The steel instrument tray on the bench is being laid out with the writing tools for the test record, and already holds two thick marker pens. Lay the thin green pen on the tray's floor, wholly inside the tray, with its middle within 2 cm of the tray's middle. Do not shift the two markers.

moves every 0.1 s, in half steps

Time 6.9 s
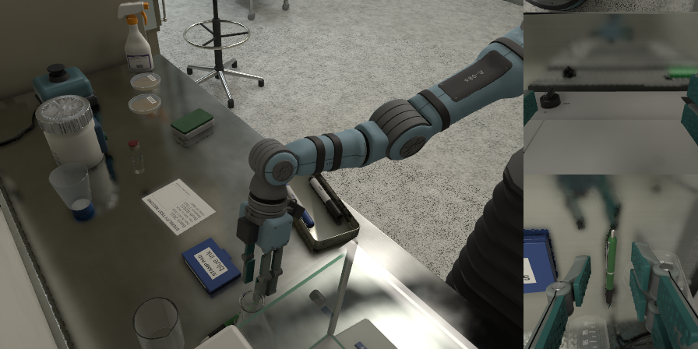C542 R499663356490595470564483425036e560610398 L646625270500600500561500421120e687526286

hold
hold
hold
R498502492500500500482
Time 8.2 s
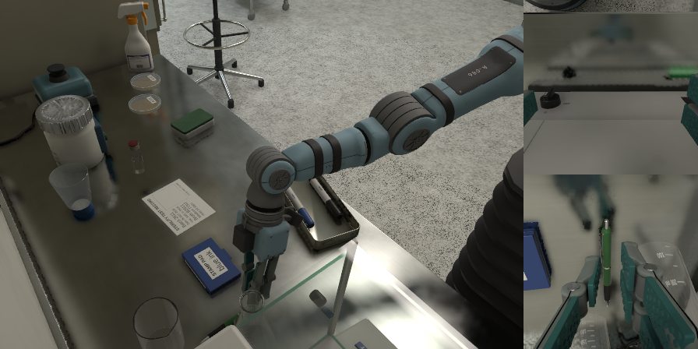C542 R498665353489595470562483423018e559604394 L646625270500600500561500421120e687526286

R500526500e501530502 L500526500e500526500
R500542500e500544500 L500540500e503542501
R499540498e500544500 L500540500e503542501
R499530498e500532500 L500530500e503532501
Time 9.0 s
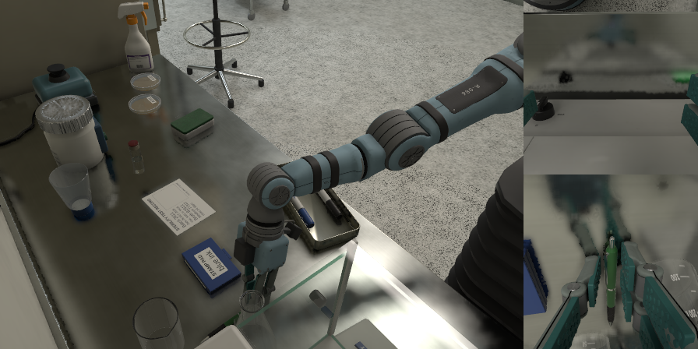C542 R498673352489595470562483423018e559613394 L646633270500600500561500421120e687535286

L500502500
R500504500500500500482
hold
hold
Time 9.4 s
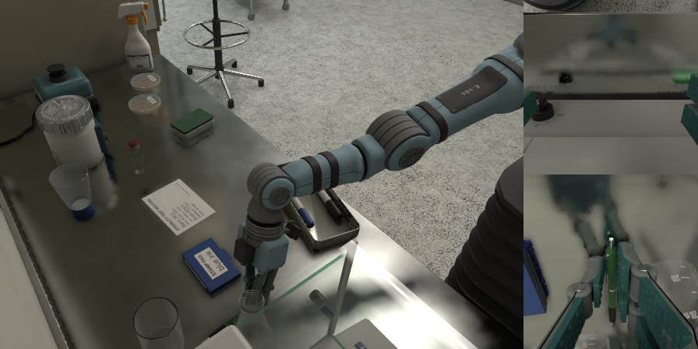C542 R498673353489595470562483423011e559613394 L646634270500600500561500421120e687535286

hold
R500496500
R500472500
R503448505500496500500
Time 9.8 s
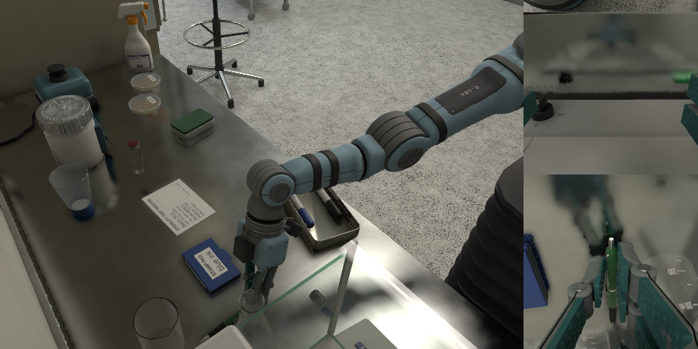C542 R498669352488595470562483423010e559614395 L646634270500600500561500421120e687535286

R512432530500484500500
R520434558498470501500
R528460585498456501500
R533488603499450498500
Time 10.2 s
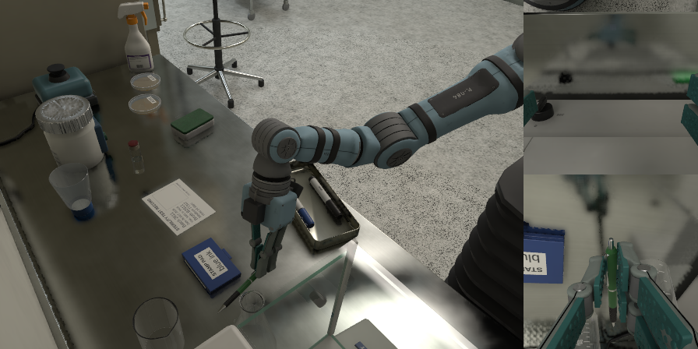C542 R502659365493594467578485440010e559621404 L646634270500600500561501421120e687535286

R536502613501448497500
R536504613502448499500
R537504614501446502500
R536502613501446502500
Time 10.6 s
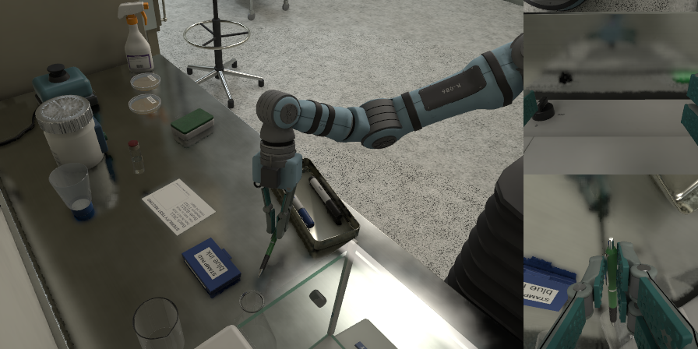C542 R509659388503594467595487472010e560626425 L646634270500600501561501421120e687535286

R537502614503448501500
R536502613503448501500
R536502613503448501500
R535500611503448501500
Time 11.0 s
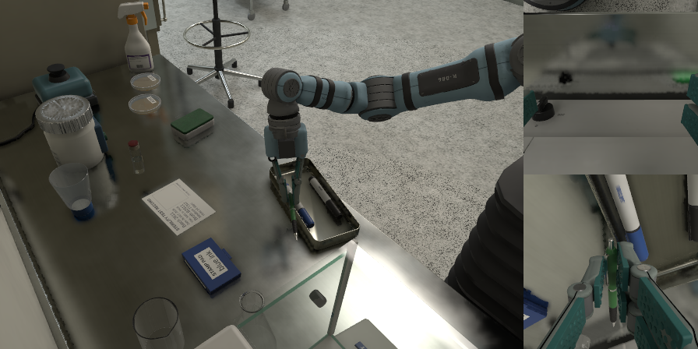C542 R517660411512595471599489507010e563624445 L646634270500600500561501421120e687535286

R533500607504452503500
R532500597504456503500
R526500577504464503500
R519500556503474501500
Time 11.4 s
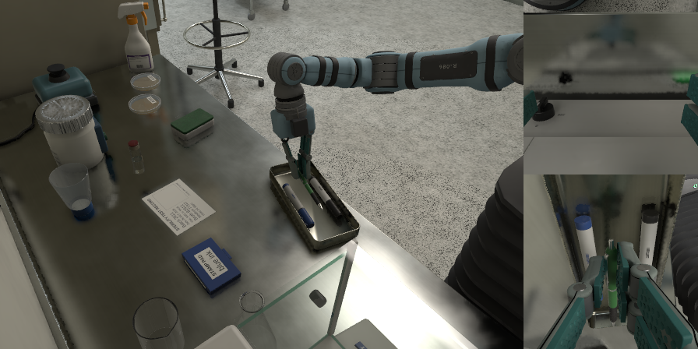C542 R522660427517596476594491533010e568617460 L646634270500600500561501421120e687535286

R511500533502486499500
R504498512500494500500
hold
R500500500
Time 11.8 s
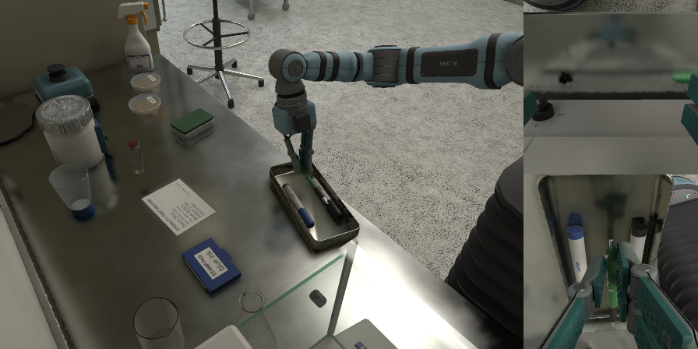C542 R523660431518596478592491539010e569615463 L646634270500600500561500421120e687535286

hold
R500504500
R502516492
R505530484
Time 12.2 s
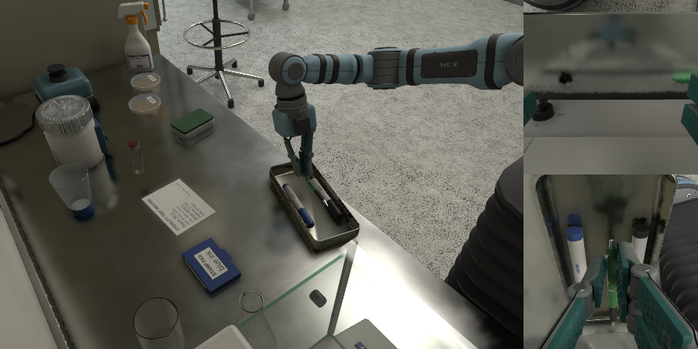C542 R524662430519596477592491539010e569615463 L646634270500600500561500421120e687535286

R505536484
R503536489 L500500500
R502532495
R502526499
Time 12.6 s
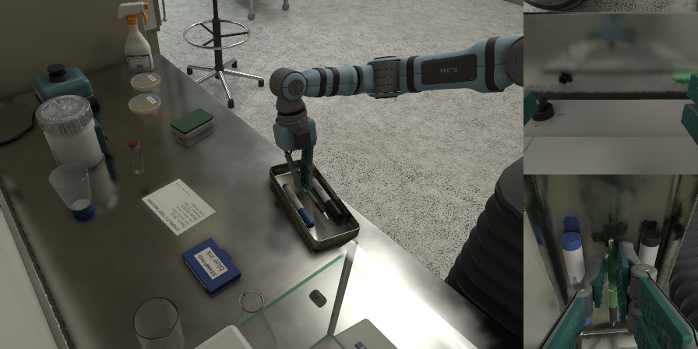C542 R524669428519596477592491539010e570620461 L646634270500600500561500421120e687535286

R500520500
R500516500
R500508500
hold
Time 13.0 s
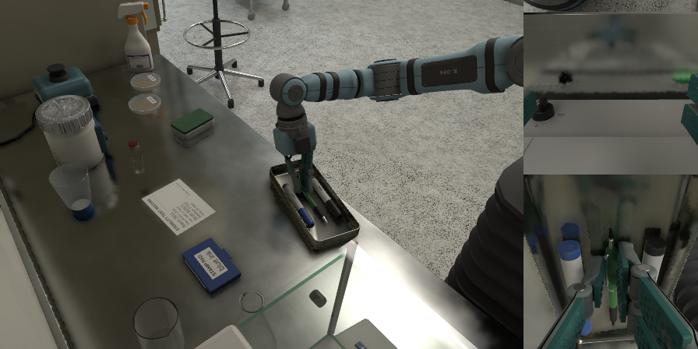C542 R524672428518596478592491539010e570621460 L646634270500600500561500421120e687535286

hold
R500502500500500500510
R500502500500500500507
hold
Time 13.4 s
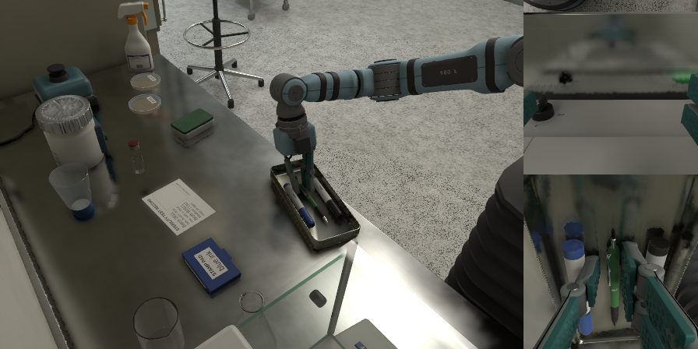C542 R524672428518596478592492539018e570622460 L646634270500600500561500421120e687535286

hold
R500498500
R500486500
R500468500
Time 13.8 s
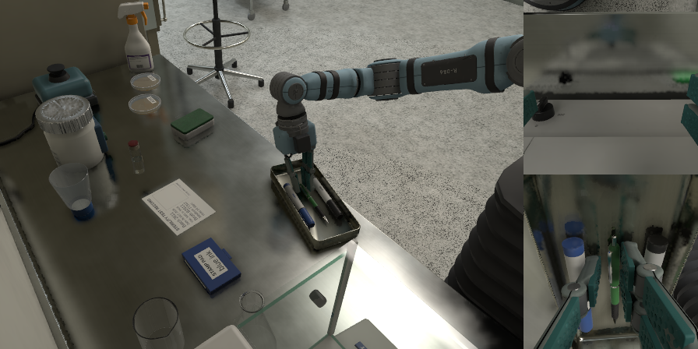C542 R524671428518596478592492539018e570621461 L646634270500600500561500421120e687535286

R500448500
R500440500
R503458501
hold
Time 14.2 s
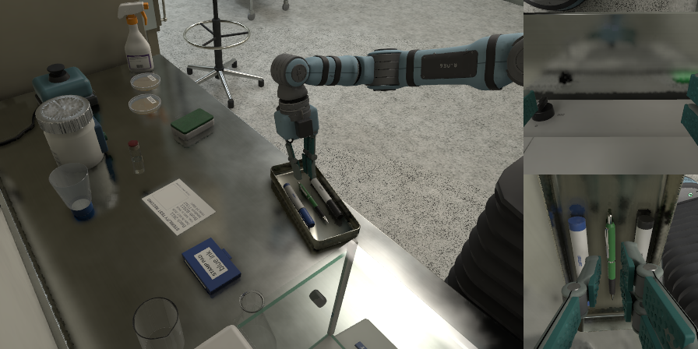C542 R525661428518596478592492539018e569616463 L646634270500600500561500421120e687535286

hold
hold
R505476504500500500540
R509448509500500500540
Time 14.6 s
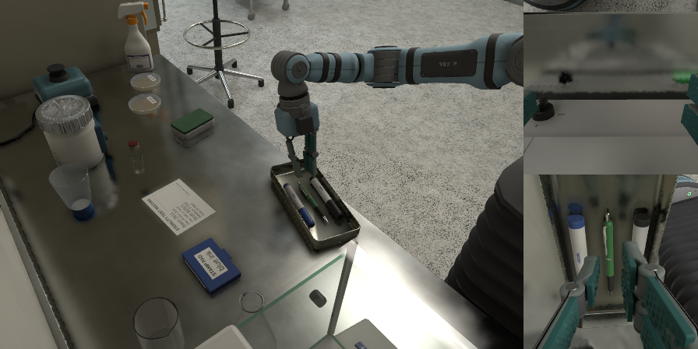C542 R525659428518596478592492539020e569615464 L646634270500600500561500421120e687535286

R515432510500500500540
R516430512499500498540
R515438510499500498540
R511450508499500498540
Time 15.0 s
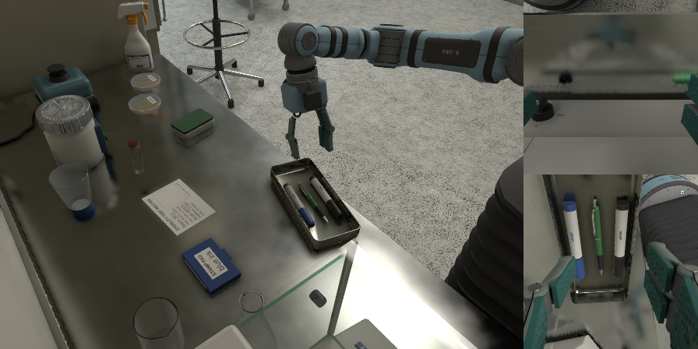C542 R528644431518596478592492538070e570605469 L646634270500600500561500421120e687535286

R507472505499500498540
R504490503499500498540
R501498502499500498523
hold
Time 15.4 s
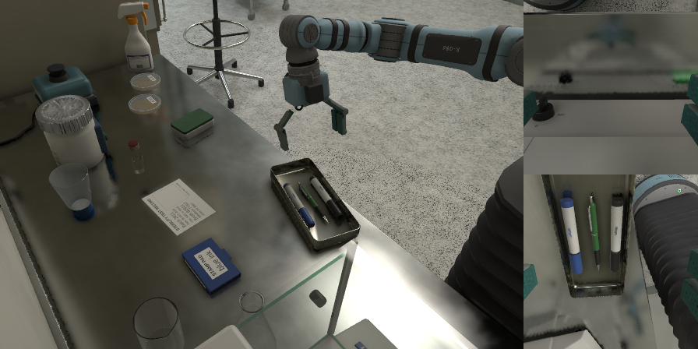C542 R528642431519596478592491538120e570602470 L646634270500600500561500421120e687535286

hold
hold
hold
hold
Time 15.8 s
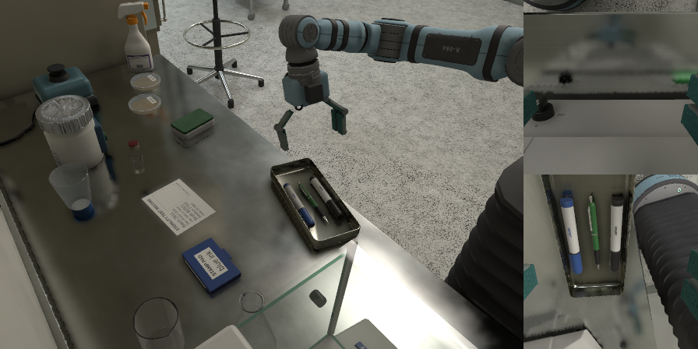C542 R528642431519596478592491538120e570602470 L646634270500600500561500421120e687535286

hold
hold
hold
hold
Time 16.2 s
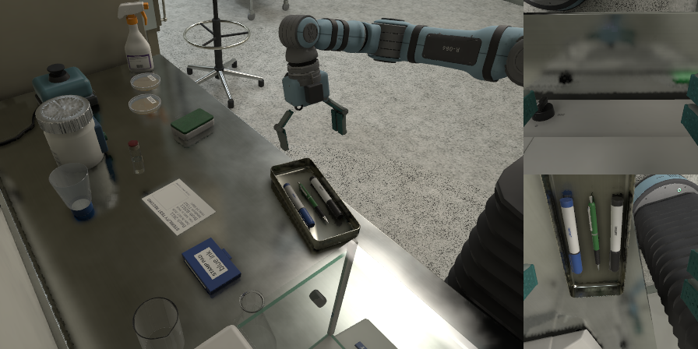C542 R528642431519596478592491538120e570602470 L646634270500600500561500421120e687535286

done
